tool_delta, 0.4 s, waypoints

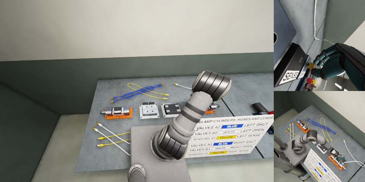R 574 605 340, 77 52 -37, 45 -3 89, 12, tips 12 25 104, 20 49 105, 5 51 105. Base. Camera 1543, 0 81 59, 100 0 0

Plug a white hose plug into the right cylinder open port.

R483500492502485497506t500497500i500504500m500504500 B500500500
